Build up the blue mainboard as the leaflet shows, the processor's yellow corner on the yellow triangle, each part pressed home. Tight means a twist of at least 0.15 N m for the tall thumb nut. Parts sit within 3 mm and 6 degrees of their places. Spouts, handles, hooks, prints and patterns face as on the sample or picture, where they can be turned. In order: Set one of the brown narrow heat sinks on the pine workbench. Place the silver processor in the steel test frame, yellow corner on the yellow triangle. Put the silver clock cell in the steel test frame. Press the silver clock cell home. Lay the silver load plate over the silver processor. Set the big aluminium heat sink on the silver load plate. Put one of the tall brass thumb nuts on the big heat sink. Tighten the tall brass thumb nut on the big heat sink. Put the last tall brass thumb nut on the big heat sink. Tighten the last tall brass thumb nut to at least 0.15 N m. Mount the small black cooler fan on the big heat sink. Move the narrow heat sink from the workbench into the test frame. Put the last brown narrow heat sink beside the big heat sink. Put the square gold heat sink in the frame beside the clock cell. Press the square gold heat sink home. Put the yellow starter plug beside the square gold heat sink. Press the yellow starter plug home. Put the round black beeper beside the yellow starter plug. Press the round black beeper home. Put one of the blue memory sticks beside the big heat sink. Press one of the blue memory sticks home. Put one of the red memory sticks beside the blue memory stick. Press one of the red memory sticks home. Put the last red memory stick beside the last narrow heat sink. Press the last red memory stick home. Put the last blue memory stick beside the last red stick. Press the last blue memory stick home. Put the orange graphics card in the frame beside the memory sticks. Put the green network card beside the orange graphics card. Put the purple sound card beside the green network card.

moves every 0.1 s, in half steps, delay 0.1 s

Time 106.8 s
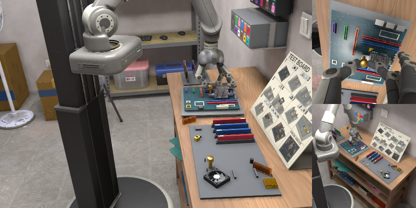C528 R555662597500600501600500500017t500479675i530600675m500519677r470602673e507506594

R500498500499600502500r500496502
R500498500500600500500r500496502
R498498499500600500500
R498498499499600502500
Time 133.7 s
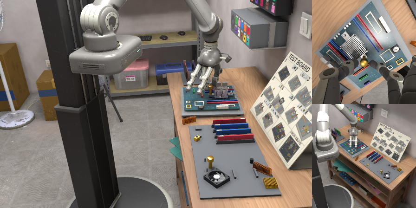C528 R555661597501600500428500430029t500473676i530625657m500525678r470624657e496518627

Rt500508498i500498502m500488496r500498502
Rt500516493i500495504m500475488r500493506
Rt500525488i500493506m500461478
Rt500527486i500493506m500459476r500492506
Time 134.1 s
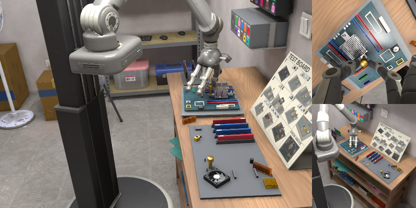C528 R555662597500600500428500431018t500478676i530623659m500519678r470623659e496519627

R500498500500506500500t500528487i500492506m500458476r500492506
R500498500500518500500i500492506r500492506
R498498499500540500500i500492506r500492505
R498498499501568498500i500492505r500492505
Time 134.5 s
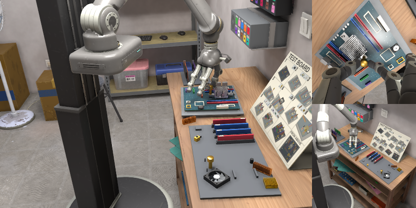C528 R555662597500600499424500435016t500479675i530613666m500519677r470613666e496519628

R498498499501588498500r500492505
R500498500502592501500i500497502r500492505
R501498498500580500500i500496502r500492505
R501498498500558500500e486526527
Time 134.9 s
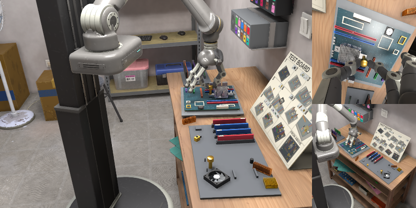C528 R555662597500600500400500497015t500480675i530606671m500518677r470602673e492527636

R500498500501534498500
Ri500497502r500499500
R500498500500506500500i500496502
hold
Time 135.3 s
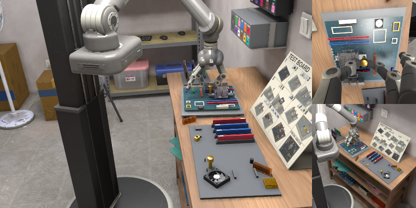C528 R555662597501600500402501518015t500480675i530602673m500518677r470598676e491529638

Ri500499500r500498500
Rt500514494m500477490r500499500
Rt500499500i500502499m500499500r500501500
Rt500498500m500501500r500501500
Rt500498500m500502500
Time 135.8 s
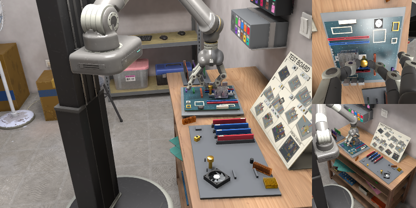C528 R555662597500600500402500518017t500479675i530599674m500519677r470597675e491529638

Rt500497500m500503500
Rt500497500
hold
Ri500509495m500502500r500510494
Rt500498500i500516490m500502500r500517490
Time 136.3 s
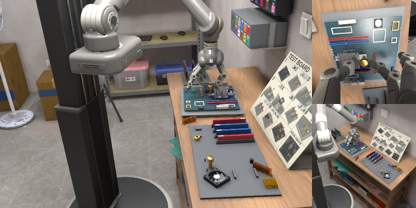C528 R555662597500600500402500519025t500475675i530601674m500523678r470597675e491529638

Ri500516490m500502500r500519488
R498498499500494500500i500513491r500517488
R498494499500484500500i500509492r500511491
R500494500500464500500r500507494
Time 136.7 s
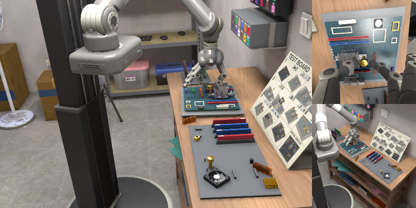C528 R555661597500600500401500516029t500473675i530618663m500525678r470619662e491528638

R500496500500434500500i500505495r500504496
R501500498500416500500
R499500497500412500500
R498502499500422500500
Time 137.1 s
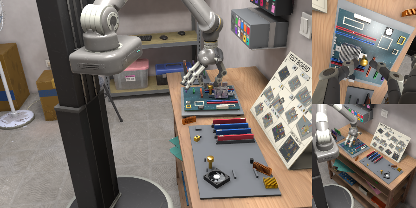C528 R555661597500600500404500472029t500473675i530623658m500525678r470624657e493523633

R499504502500440500500i500501500r500501500
R500506500500462500500
R500502500500484500500
hold
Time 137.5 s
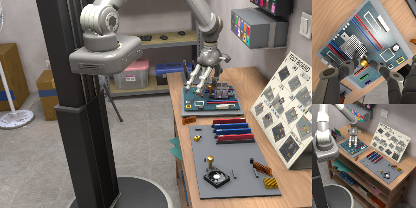C528 R555662597501600500427500431029t500473675i530625656m500525678r470626656e496518627

Rt500499501
hold
Rt500507500m500492500
Rt500503500m500498500
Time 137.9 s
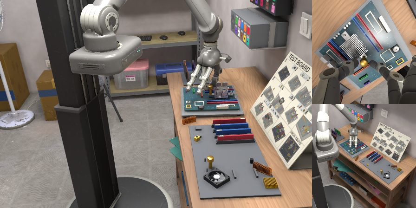C528 R555662597501600500428500430029t500473676i530625657m500525678r470625657e496518626

Rt500508497i500498502m500488496r500498502
Rt500518493i500495504m500474488r500495504
Rt500527488i500492507m500460479r500492507
Rt500528487i500492506m500460477r500492507
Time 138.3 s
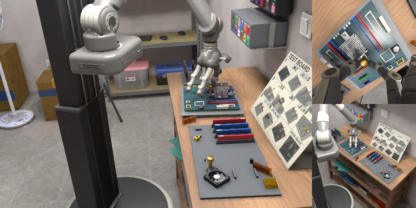C528 R555662597500600500428500431017t500479675i530620661m500519677r470620661e496518626

R500498500500506500500i500492506m500460478r500492506
R501498498500518500500i500492506r500492506
R501498498500540500500i500492505r500492505
R501498498500568500500i500492505r500492505
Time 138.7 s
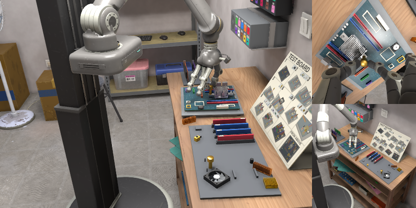C528 R555662597500600500421500438016t500479675i530612667m500518676r470612667e496519627

R499498497500588500500i500492505
R499500497500594500500i500492505r500493504e481538543
R500500500500582500500
R500500500500558500500r500495503
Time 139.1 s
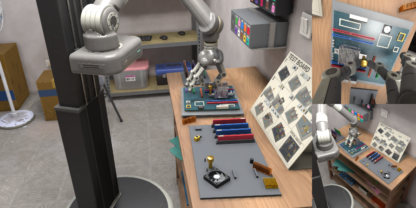C528 R555662597500600500400500497016t500479675i530602673m500518676r470603672e493526635

R499500495500534500500r500496502
hold
hold
R498500499500500500500r500498501
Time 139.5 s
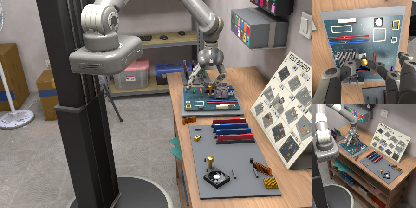C528 R555662598500600500402500518015t500479675i530600675m500518676r470599675e491529638

hold
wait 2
R500500500500500500500
hold
hold
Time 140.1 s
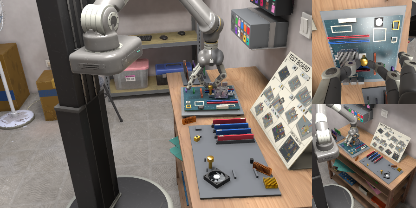C528 R555662598500600500402500518015t500479674i530600675m500518676r470597676e491529638

hold
Rt500525488m500463480r500499500
Rt500513495m500481492
Rt500499500m500499500r500501500
Rt500498500m500501500r500501500
Rt500497500m500502500
Rt500498500m500502500
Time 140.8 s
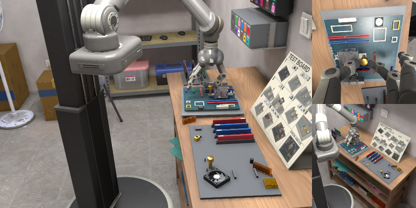C528 R555662598500600500402500518021t500476675i530600675m500521677r470598676e491529638

Rt500498500
Rm500501500
Ri500505497m500502500r500505497
R499496497500496500500t500498500i500514491m500503500r500514491
R499492495500486500500t500498501i500519487m500503501r500520487
R499494495500462500500t500498501i500517488
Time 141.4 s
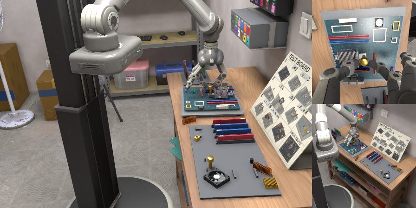C528 R555661597500600500401500515026t500474675i530608670m500523677r470606671e491529638

R498498496500432500500i500512491m500502501r500513490
R501498498500416500500i500507494r500509493
R501500498500412500500t500499500
R500502500498422499500
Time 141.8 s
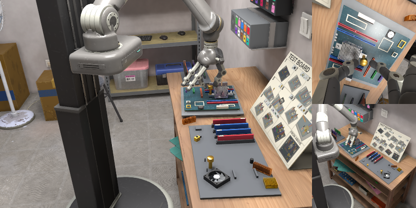C528 R555661597500600500407500463029t500473676i530623659m500525678r470623659e494523632

R500506500498442499500i500504496r500501499
R500506500500466500500
R500502500502486501500
hold
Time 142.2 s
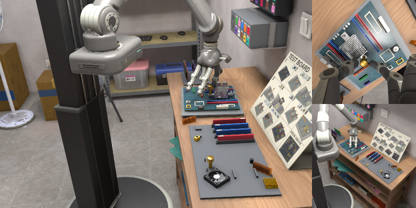C528 R555662597500600500428500430029t500473675i530622660m500525678r470623658e496519627

Rr500502498
Ri500503497m500499500r500502498
Rt500508500m500491500
Rt500511500m500488500
Rt500502500m500499499
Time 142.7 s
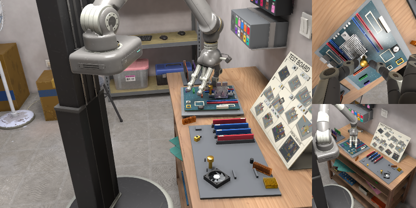C528 R555662597500600500428500430022t500476676i530621660m500521678r470622659e497518626

Rt500508497i500502498m500486494r500501499
Rt500518492i500499501m500470485r500497502
Rt500528486i500495504m500458476r500494505
R500498500500508500500i500493505r500492506
R500498500500518500500t500528487i500492506m500459477r500494504
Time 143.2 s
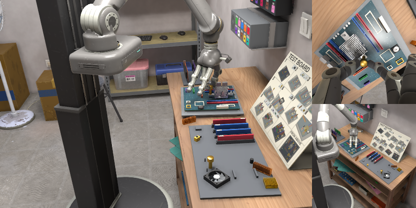C528 R555662597500600500428500430016t500479675i530619662m500518677r470617664e497518626

R500498500498542499500i500492506r500496503
R500498500498572499500i500492505r500499501
R500498500501590498500i500495503
R503498495501594498500e484536539
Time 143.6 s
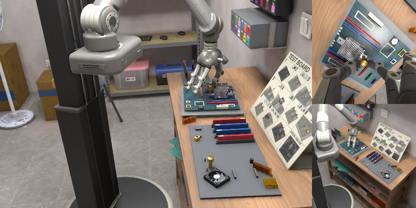C528 R555662597500600499410500457015t500479675i530609670m500518677r470608670e494522631

R502498492500580500500i500496502
R500498488498556499500
R499498486498532499500i500495503r500499500
R499498483t500526487i500495502m500462478
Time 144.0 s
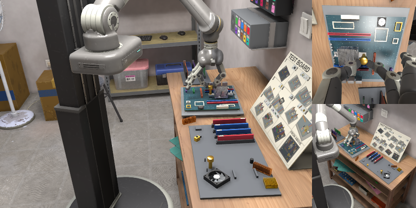C528 R555662599500600500401500513012t500481675i530604672m500516677r470609670e491528638

hold
Ri500497501m500462477r500495503
R499498497500500500500i500496502r500493504
hold
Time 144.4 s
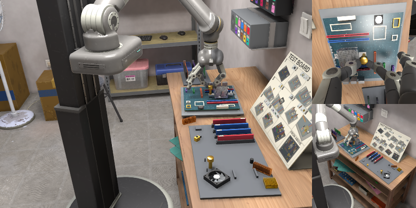C528 R555662599500600500402500519011t500481674i530598675m500515676r470605672e491529639

R499498495
Rt500526487m500462478r500497501
R499498495
R498500499500500500500
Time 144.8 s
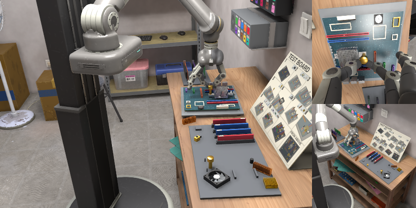C528 R555662599500600501402500519010t500481674i530595676m500514676r470600674e491529639

Rr500497501
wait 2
Rt500518492m500474487
Rt500504499m500493498r500501500
Rt500499500m500501500
Rt500498500m500502500
Rt500497500m500503500
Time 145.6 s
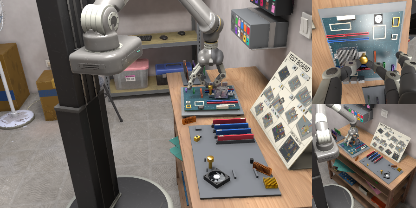C528 R555662600500600501402500519012t500480675i530595676m500515677r470597676e491529639

Rt500495500i500504498m500506500r500503498
Rt500492500i500516491m500510501r500515491
R501500498i500517491m500508501r500519488
Rt500496501i500516490m500505501r500519488
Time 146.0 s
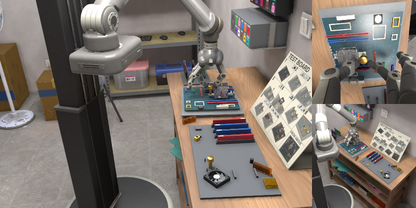C528 R555662599500600501402500519026t500474675i530604672m500523677r470605671e491529639

Ri500514489r500513491
R499496497t500499501i500510492r500509493
R497484489i500509492
R499474483498500499500r500503497
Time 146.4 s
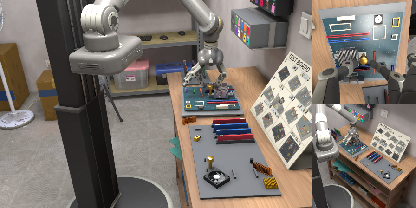C528 R555662599500600501402500519031t500471676i530619662m500526678r470621660e491529638

R500472488i500503497r500502498
R499476497t500501500
hold
R500496500i500501500
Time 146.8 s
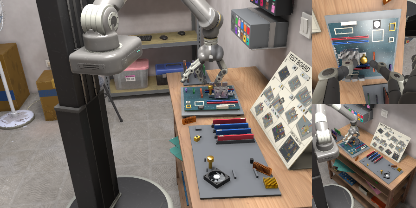C528 R555656597501600500402501519032t500471676i530624657m500526678r470624657e489525637

hold
R500500500
R499500495500496500500t500499500m500502501
R496500479500482500500
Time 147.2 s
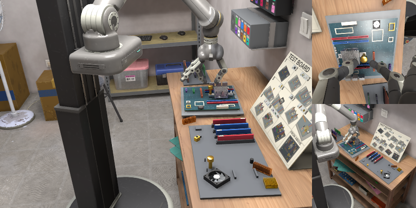C528 R555656597500600500402500519031t500471676i530625657m500526678r470624657e489525637

R493500461500468500500
R491500441500450500500m500501500
R489498426500436500500
R487498420500430500500
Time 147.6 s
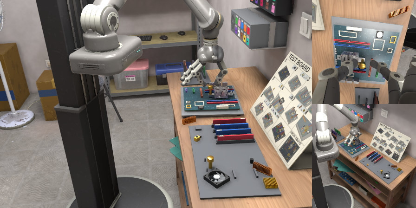C528 R554656589500600500400500494034t500471676i530625657m500527678r470624657e493521631

R487498417500428500500
R487498417499426502500
R487498417499426502500
R487500417500428500500
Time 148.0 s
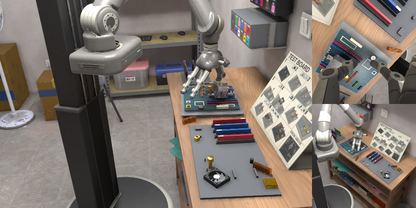C528 R551656571500600500418500442034t500471676i530625657m500528678r470624657e502512613

R487500417500428500500
R488498416500428500500
R488498416500428500500
R485498416500428500500
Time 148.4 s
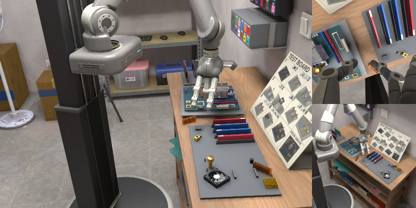C528 R548656552500600500462500407034t500471676i530625657m500528678r470624657e508506593

R485498416499428502500
R487498417497428501500
R488500418500428500500e502494422
R487500417500428500500e500498423
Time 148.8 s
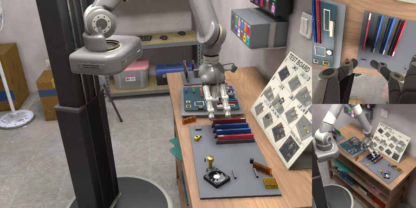C528 R545655531500600500525500403034t500471676i530625657m500528678r470624657e510503569

R487500417500428500500
R487498417500426500500
R487498417500428500500
R487498417500428500500
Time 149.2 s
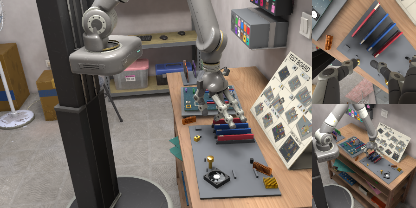C528 R542655515500600500569500427034t500471676i530625657m500528678r470624657e509502555

R487500417500428500500
R487500417498428499500
R487500417498428499500
R486500419500428500500
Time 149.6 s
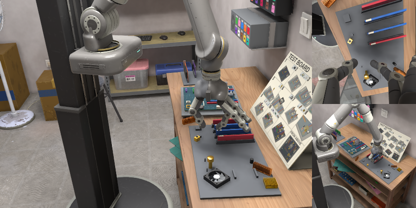C528 R539655496500600500597500476034t500471676i530625657m500528678r470624657e504503538

R486502419500428500500
R487506420500432500500
R490510431500440500500
R492522458498462499500e497522466
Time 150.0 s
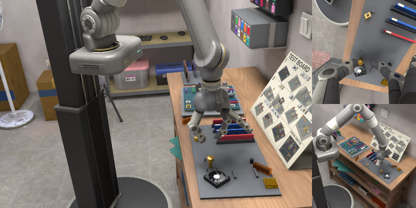C528 R536656478500600500595500531034t500471676i530625657m500528678r470624657e499507523

R497524482498484499500e508518484
R500514496
hold
R498500499500500500500
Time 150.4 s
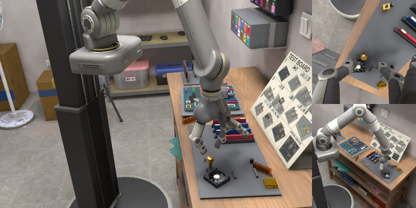C528 R535660472500600500588500548034t500471676i530625657m500528678r470624657e499511517

hold
hold
R502512504
R502524504
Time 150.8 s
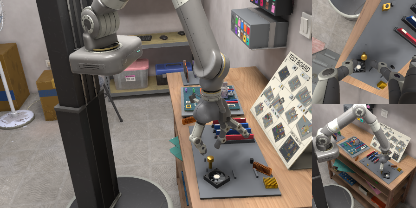C528 R535660471500600500588500548034t500471676i530625657m500528678r470624657e498511517

R503536502499498502500
R502542501
R500536500
R498522499
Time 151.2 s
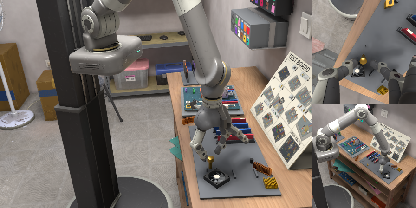C528 R535667472499600500587501549034t500471676i530625657m500528678r470624657e502516515

R500510500
R500502500
hold
hold
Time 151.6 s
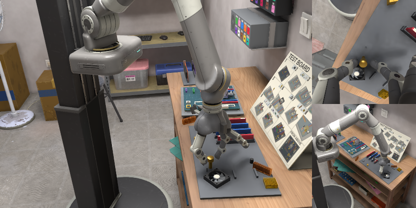C528 R535671472499600500587501549034t500471676i530625657m500528678r470624657e503518513

Rt500504500m500495500
Rt500512500m500487500
Rt500512500
Rt500504499i500499500m500494498r500499501
Rt500508497i500496503m500487494r500494505
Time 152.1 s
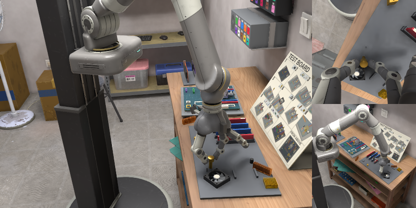C528 R535670472499600500587501549019t500478676i530625657m500520679r470624657e503518513

Rt500513494i500493506m500478490r500493506
R500498500t500514494i500492506m500478490r500492506
R500480500t500515494i500492506m500477490r500492506
R501462503i500492506r500492506
